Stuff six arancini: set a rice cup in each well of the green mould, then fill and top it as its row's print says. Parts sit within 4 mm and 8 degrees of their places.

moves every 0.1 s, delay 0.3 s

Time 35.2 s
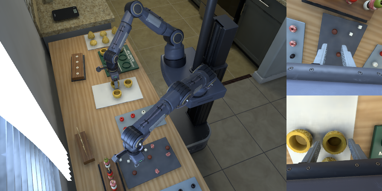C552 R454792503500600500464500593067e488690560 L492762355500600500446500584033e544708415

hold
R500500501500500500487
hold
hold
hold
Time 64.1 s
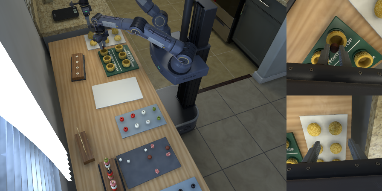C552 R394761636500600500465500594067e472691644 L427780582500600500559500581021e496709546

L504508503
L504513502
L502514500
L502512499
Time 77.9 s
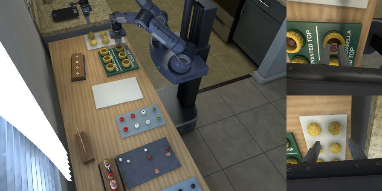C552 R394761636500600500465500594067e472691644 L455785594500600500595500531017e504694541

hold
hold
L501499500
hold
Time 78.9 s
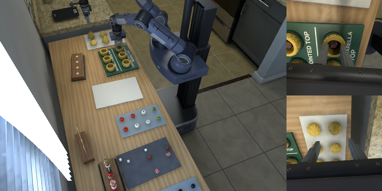C552 R394761636500600500465500594067e472691644 L455787594500600500595500531027e504694541

L513489452500486500500
L514491446500485500500
L514493445500485500500
L514494443499485499500
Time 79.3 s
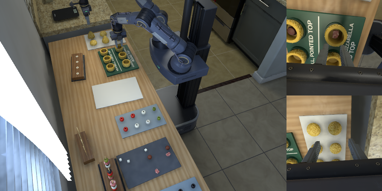C552 R395761636500600500465500594067e472691644 L458781584500600500591500542027e509686532

L515496444499485499500
L515496444500485500500
L515497445500485500500
L514497446500485500500
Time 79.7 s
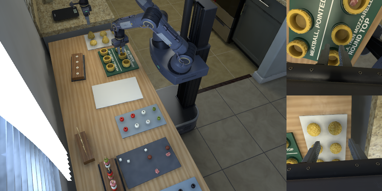C552 R395761636500600500465500594067e472691644 L463778560500600500579500561021e518678518

L514498445500485500500
L515498444500485500500
L515498443499485500500
L515498445499485500500
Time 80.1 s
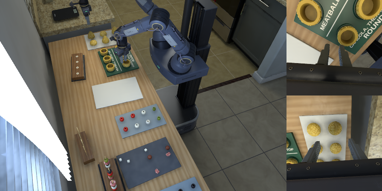C552 R395761636500600500465500594067e472691644 L469777537500600500564500577021e528673506

L514499445500485500500
L514500445500485500500
L514500444500485500500
L515500444500485499500
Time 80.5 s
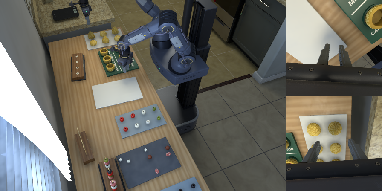C552 R395761636500600500465500594067e472691644 L475777513500600500545500589021e537671498

L515500445500485500500
L514500445499485500500
L514501445499485500500
L514502445500485500500
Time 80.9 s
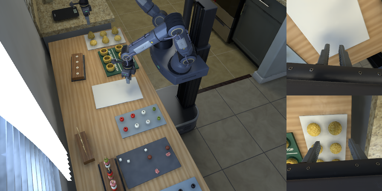C552 R395760636500600500465500594067e472691644 L481777490500600501525499597021e544671491

L515502444500485500500
L515502445499486500500
L515502444499485500500
L514503445500485500500
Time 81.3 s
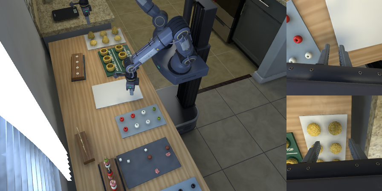C552 R395760636500600500465500594067e472691644 L486778467500600500503500600021e546673486

L515503444500485500500
L515504445500485500500
L514504447499485500500
L514505446499485500500
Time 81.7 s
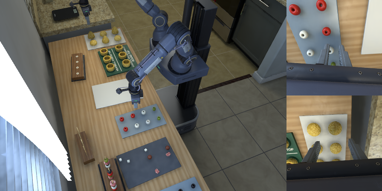C552 R395760636500600500465500594067e472691644 L492779443500600500481500598021e545677479

L514506446499485500500
L515507445500485500500
L514508446500485500500
L514510446499485500500
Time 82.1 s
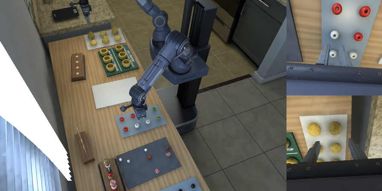C552 R395760636500600500465500594067e472691644 L498781420500600500460500592021e542686470

L512513451499485501500
L511514459499486501500
L508514471499491500500
L505512484
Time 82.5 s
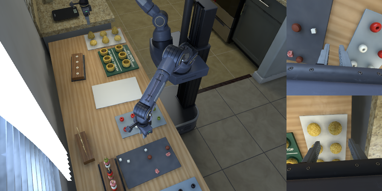C552 R395760636500600500465500594067e472691644 L503785397501600500441500580021e539700459

L502507494
hold
hold
hold
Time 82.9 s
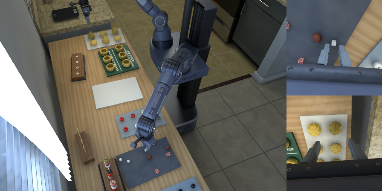C552 R395760636500600500465500594067e472691644 L506791386501600500432500574021e538710454

hold
hold
L500499502
hold
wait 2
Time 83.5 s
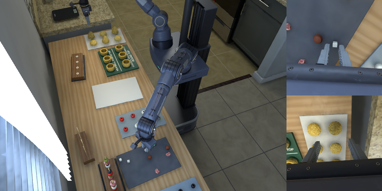C552 R395760636500600500465500594067e472691644 L506791386500600500432501574021e538710454

L500501501
L500505501
L501509501
L501510501
L501508501
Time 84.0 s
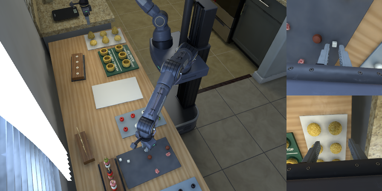C552 R395760636500600500465500594067e472691644 L505792386501600499432501574021e538710454

L501505501
hold
hold
L501499501501500500489
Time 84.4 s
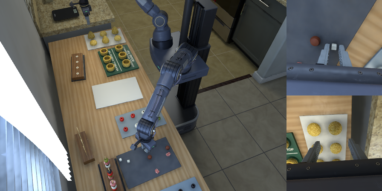C552 R395760636500600500465500594067e472691644 L505796387501600500432501574021e538712454

hold
L500500500
hold
L501500501
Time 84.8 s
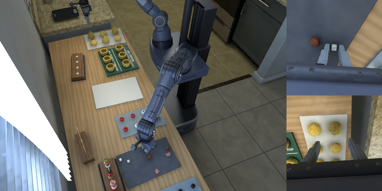C552 R395760636500600500465500594067e472691644 L506796387501600500432500574021e538712453

hold
hold
hold
L501492501
